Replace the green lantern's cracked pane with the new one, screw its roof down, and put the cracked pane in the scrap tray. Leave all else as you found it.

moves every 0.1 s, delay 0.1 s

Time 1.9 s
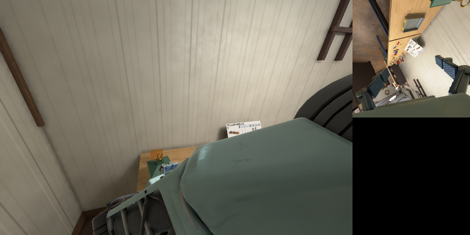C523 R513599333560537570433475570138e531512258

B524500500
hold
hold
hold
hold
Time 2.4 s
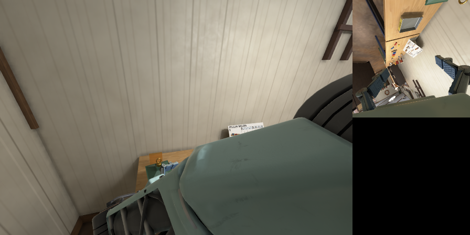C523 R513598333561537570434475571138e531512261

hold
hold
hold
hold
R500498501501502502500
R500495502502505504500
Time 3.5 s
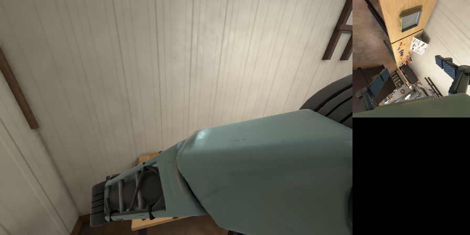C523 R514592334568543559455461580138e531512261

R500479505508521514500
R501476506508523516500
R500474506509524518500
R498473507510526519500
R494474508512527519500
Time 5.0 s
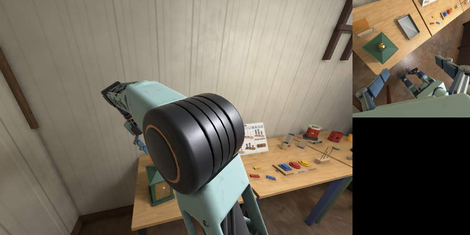C523 R484582361549586514587453486138e504521282

R480523533508529518500e501516534
R484521531506528517500e504516533
R487519530504527517500e507515531
R490516529503526516500e509514528
R493513526502524514500e510513525
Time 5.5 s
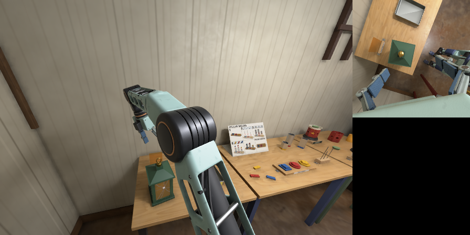C523 R473594378525597505574484434138e504531301

R495510523501520512500e511511521
R497508520500518511500e511510518
R498506517500515509500e510508514
R499504513500511507500
R500502509500507505500
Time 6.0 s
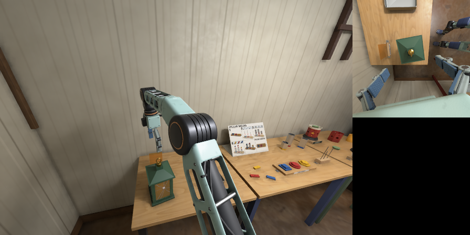C523 R471600391504600500543499410138e509537313

R500501504500504503500
hold
hold
hold
R500506500500500500460
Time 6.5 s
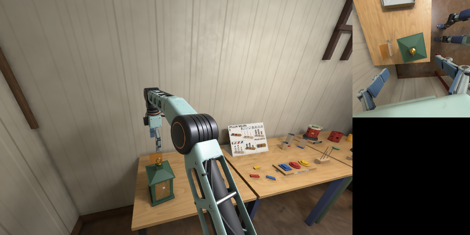C523 R471600393500600500538500408138e510538315

R501514500500500500460
R504523499500501500460
R507531497500502500460
R508535496500502500460
R506534496500502500460
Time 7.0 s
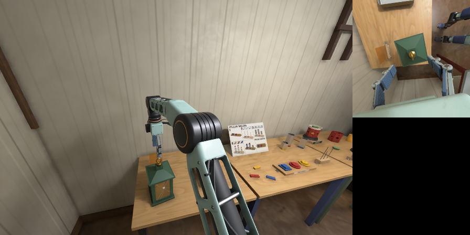C523 R473612392500600500536500407095e511537314

R504530498500501500460
R502525500
R500518500
R500513500
hold
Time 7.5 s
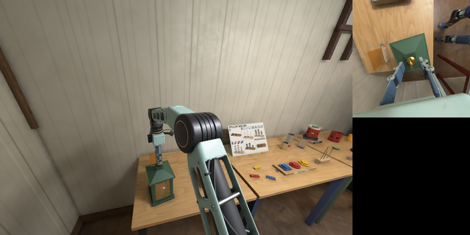C523 R474626391500600500535500406047e512537314

R500502500
hold
R500500500500500500460
R500500500500500500460
R500500500500500500460
R500500500500500500460
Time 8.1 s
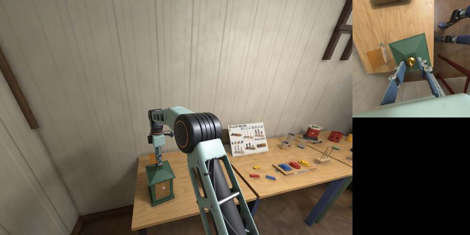C523 R474627391500600500535500406035e512537314

hold
hold
hold
hold
hold
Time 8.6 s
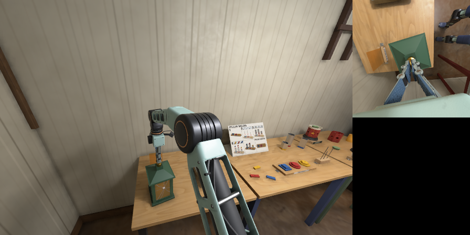C523 R474627391500600500535500406005e512537314

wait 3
R500500499
hold
hold
R500499499500479500500
R500499499500457500500
R500499499501450500500e512501505
R500499499501448500500
R500499499500449500500
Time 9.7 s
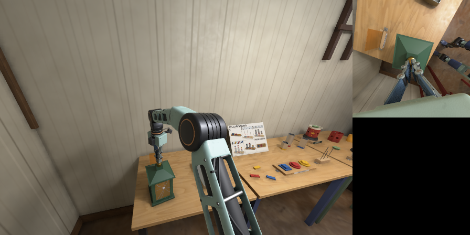C523 R474627391500600500582500443005e515538316

R500499499500449500500
R500499499501449500500
R500499499501449500500
R500499499501448500500
R500499499500449500500
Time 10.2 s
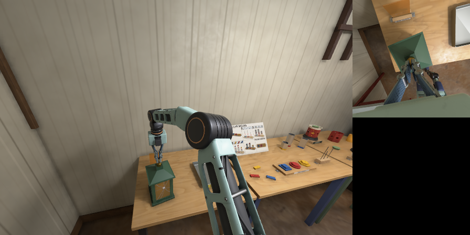C523 R474627391500600500596500526005e520539318

R500499499500449500500e512504506
R500499499500450500500
R500499499500449500500
R500499499500449500500
R500499499500449500500
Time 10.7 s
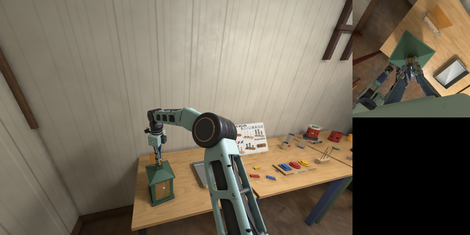C523 R474627391500600500533500594005e525541321

R500499499500450500500
R500499499500450500500e512507506
R500499499501449500500
R501499499500449500500
R501499499500448500500
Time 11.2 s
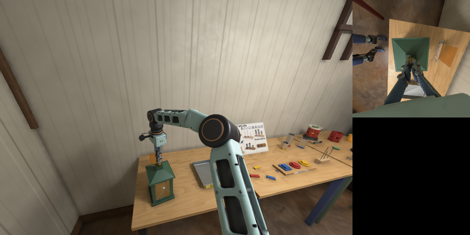C523 R474627391500600500434500575005e530545325

R501499499500449500500
R501499499500450500500
R501499499500450500500e510509507
R501499499500450500500
R501499499500450500500
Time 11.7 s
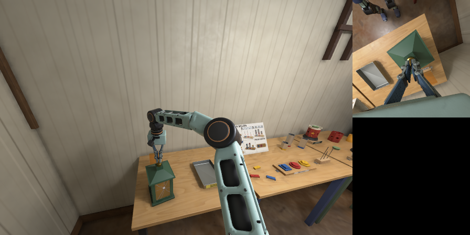C523 R474627391500600500401500488005e535549328

R501499499500452500540
R501499499500472500540
R501499499500496500540
R500500500500524500532
R499500500500545501500e496494496
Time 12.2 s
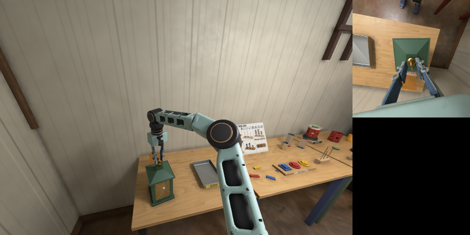C523 R474627391500600500417500445036e537552330

R499500500500553501500
R500500500500554500500
R500500500500555500500
R500500500500555500500
R500500500499554500500
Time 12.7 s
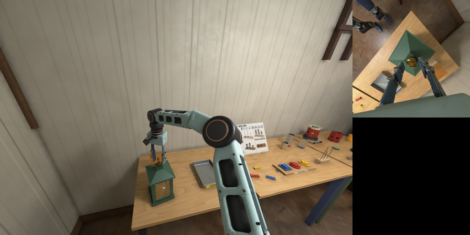C523 R474627391500600500409500542048e533547327

R499500500499554500500e492495495
R499500500500554500500
R500499500500554500500
R500499500500555500500
R500500500500555500500
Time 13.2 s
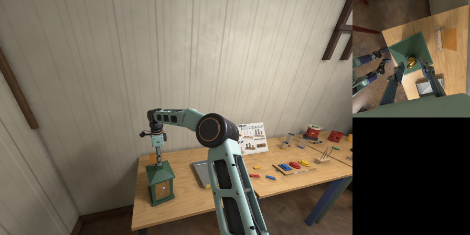C523 R474627391500600500489500599048e528543323

R500500500500555501500
R500500500500555501500
R500500500500555500500e492497496
R500500500499555500500
R500500500499554500500
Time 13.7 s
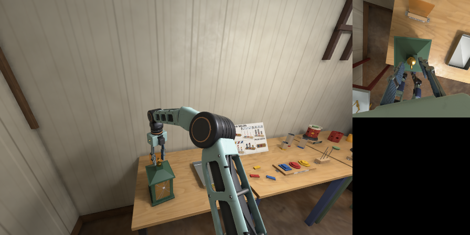C523 R474627391500600500581500559048e523540320

R500500500500554500500
R499500500500555500500
R500500500500554500500
R500500500500554500500
R500500500500554500500
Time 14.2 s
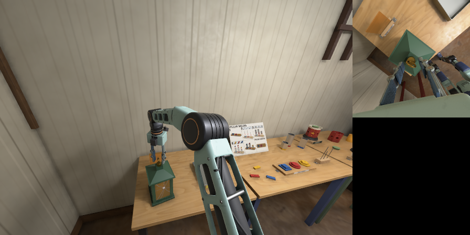C523 R474627391500600500592500461048e517538317

R500500500500555500500
R500500500500554500500
R500500500500554500500
R500500500500554500500e494499496
R500500500500555500500
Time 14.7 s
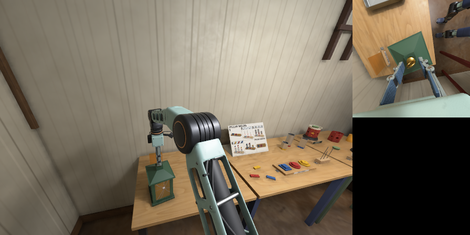C523 R474627391500600500512500401048e511537314

R501500500500551500500
R500500500500532500500
hold
hold
R500500500500500500460
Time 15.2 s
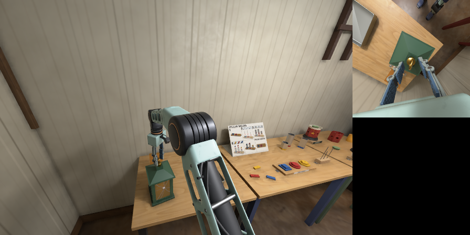C523 R474627391500600500455500411048e508537312

R500500500500500500460
R500500500500500500460
R500500500500500500460
hold
hold
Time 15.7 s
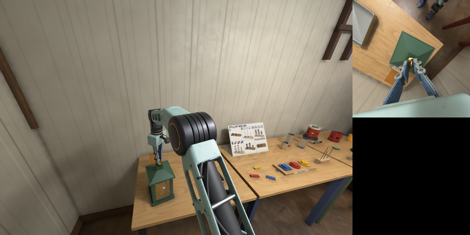C523 R474627391500600500454500411016e508537312

hold
hold
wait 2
R500499499500477500500
R500499499500453500500
R500499499500444500500
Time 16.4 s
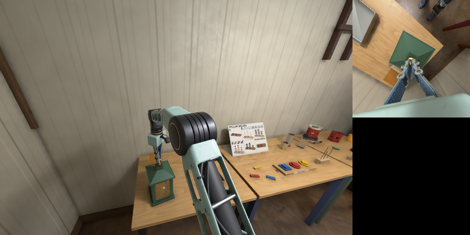C523 R474627391500600500466500406005e509537313

R500499499500445500500
R500499499500445500500
R500499499500445500500
R500499499500444500500
R500499498500444500500
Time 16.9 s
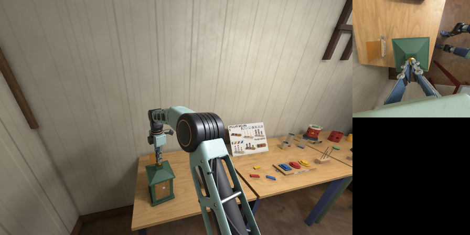C523 R474627391500600500556500417005e514537315

R500499498501444500500e513502506
R500499498501444500500
R500499498501445500500
R500499499500444500500
R500499498500445500500
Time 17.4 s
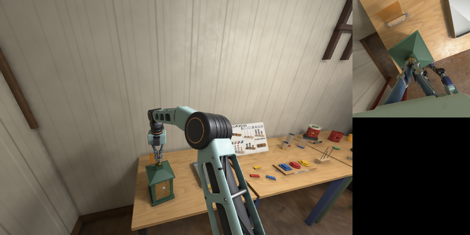C523 R474627391500600500600500507005e520539318

R500499498500444500500
R501499498500444500500
R501499499500444500500
R501499499501444500500e513505507
R501499499501445500500
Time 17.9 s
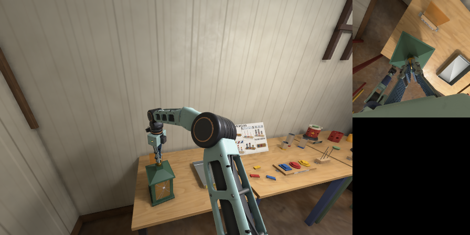C523 R474627391500600500534500594005e525541321

R501499499500444500500
R501499499500445500500
R501499499500445500500
R501499499500445500500
R501499499500445500500e511509508
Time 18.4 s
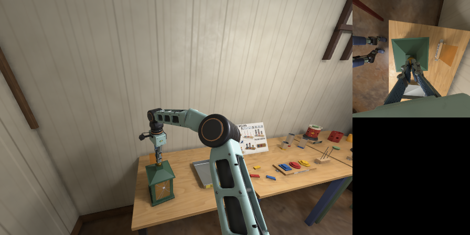C523 R474627391500600500444500583005e531545325

R501499499501444500500
R501499499501445500500
R501499499500445500500
R501499499500446500500
R501499499500448500540e509511507
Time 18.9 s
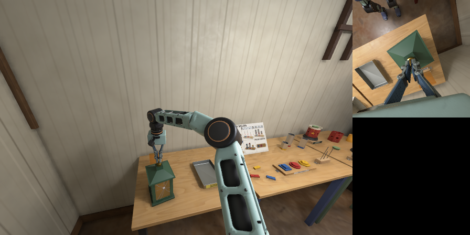C523 R474627391500600500401500483005e535549328

R501499499500469500540
R501499500500495500540
R499500501500524500532
R499500500500545500500
R500500499500553500500
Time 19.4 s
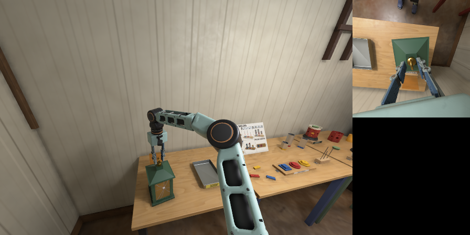C523 R474626391500600500412500453043e537551330

R500500500500555501500
R500500500499554501500e494493495
R500500500499556500500
R500500500500556500500
R499499500500555500500
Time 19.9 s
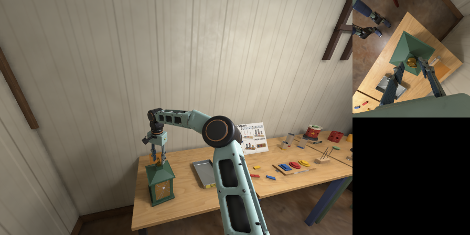C523 R474626391500600500409500541048e532546326

R500500500500555500500
R500500500500555500500e492495495
R500500500500554500500
R500500500500554500500
R499500500500554501500
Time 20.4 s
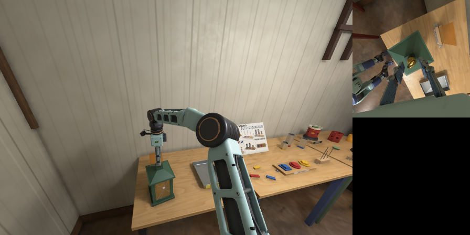C523 R474626391500600500501500600048e527542322

R500500500499554501500
R501500500499555500500
R500500500500554500500
R499499500500554500500
R500499500500554500500
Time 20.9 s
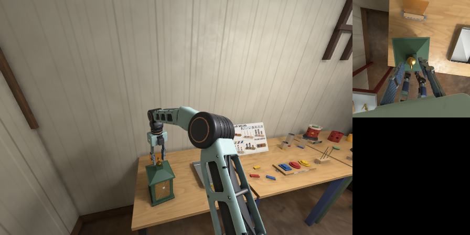C523 R474626391500600500587500550048e522539319

R500501500500554500500
R500501500500554500500e493497496
R500500500500555501500
R500500500500554501500
R500500499499554500500
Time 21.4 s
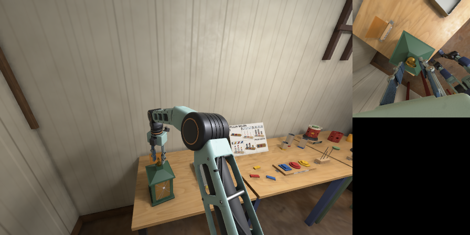C523 R474627391500600500591500459048e517538316

R500500500499555500500
R500500500500555500500
R500500500500554500500
R500500500500554500500
R500500500500551500500
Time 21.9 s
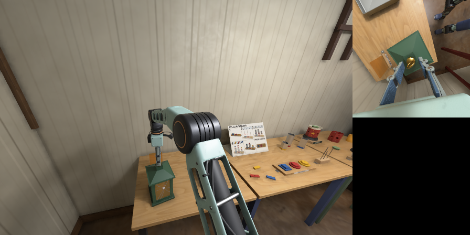C523 R474627391500600500501500400048e510537313

R500500500500532500500
R500500500500511500500
R500500500
R500500500500499500460
R500500500500499500460
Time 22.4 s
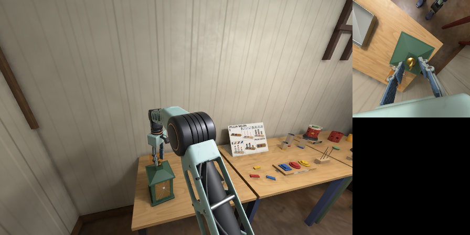C523 R474627391500600500453500412048e508537312

R500500500500500500460
R500500500500500500466
hold
hold
hold
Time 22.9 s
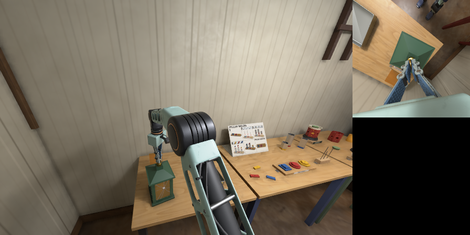C523 R474627391500600500454500411005e508537312

hold
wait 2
R499499499500477500500
R499499499500454500500e512501505
R499499499500445500500
R499499499500443500500
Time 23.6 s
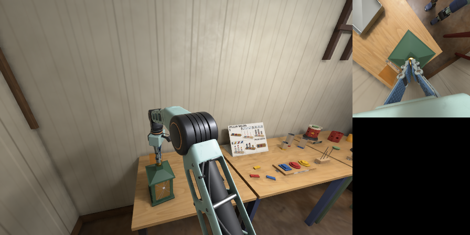C523 R474627391500600500475500403005e510537313

R499499499500444500500
R499499498500444500500
R499499498500445500500
R499499498500445500500
R499499498501444500500
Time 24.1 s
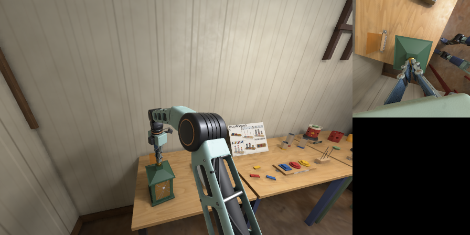C523 R474626391500600500578500438005e515538315

R500499498501443500500
R500499498500444500500
R500499498500445500500e513503507
R500499498500445500500
R501499498500444500500
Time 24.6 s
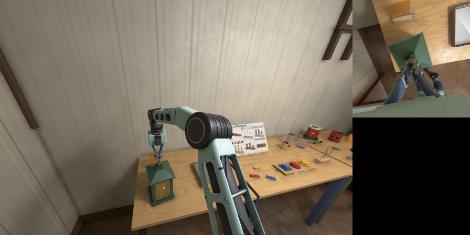C523 R474627391500600500593500536005e521539319

R501499498500444500500
R501499498500445500500
R501499498500444500500
R502499498500445500500e513506506
R502499499500445500500
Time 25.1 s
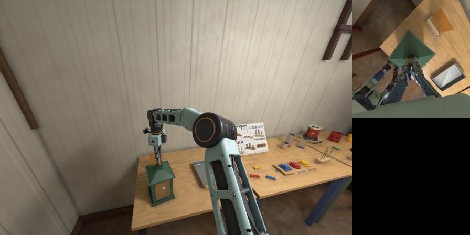C523 R474627391500600500514500599005e526542322

R502499499500444500500
R502499499500445500500
R502499499500444500500
R502499500501445500500
R501499500501444500500e512510508
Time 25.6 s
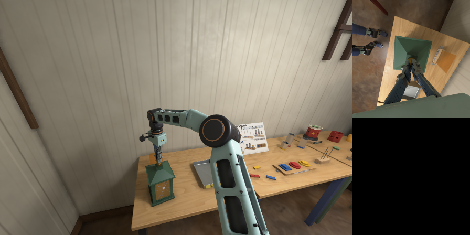C523 R474627391500600500422500563005e531545325

R501499500500445500500
R501499500500446500500
R501499500500445500500
R501499500500448500540
R501499500500470500540
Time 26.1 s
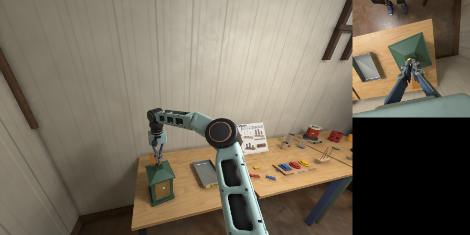C523 R474626391500600500407500463005e536550329

R500499500500495500540
R499500500500524501532
R499500500500545501500e496494496
R500500500499553500500
R500500500499555500500
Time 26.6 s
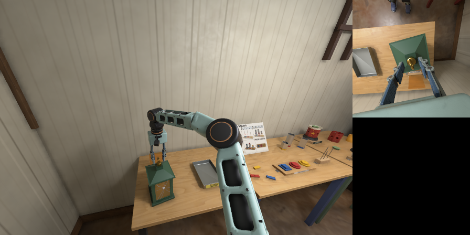C523 R474626391500600500404500472048e536550329

R500500500500555500500
R500500499500554500500
R500500500500554500500
R500500500500554500500
R499500500500555500500e493494495
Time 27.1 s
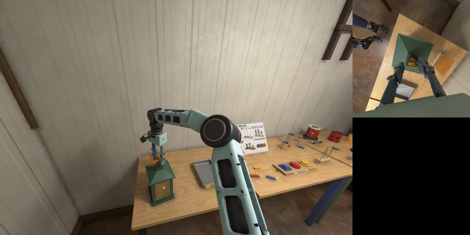C523 R474626391500600500427500568048e531545325

R500500500500555500500
R500500500499554501500
R500500500500555501500
R500500500500555500500
R500500499499554500500
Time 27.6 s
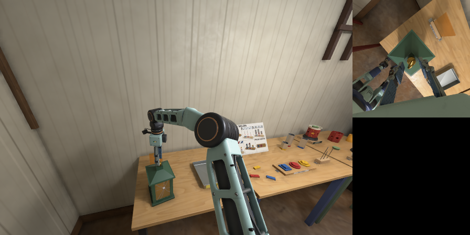C523 R474626391500600500523500597048e526541322

R500499500500554500500
R500500500500554500500
R499500500500553500500
R500500500500555500500e493498496
R500500500500555501500
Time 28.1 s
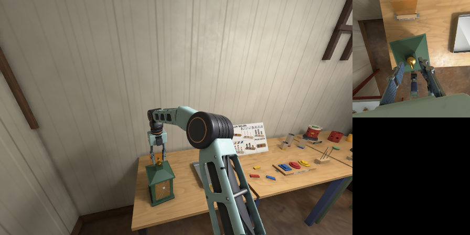C523 R474626391500600500595500530048e520539318

R501500500500555501500
R500500500499555500500
R499500500499554500500
R499500500500554500500
R500500500500555500500
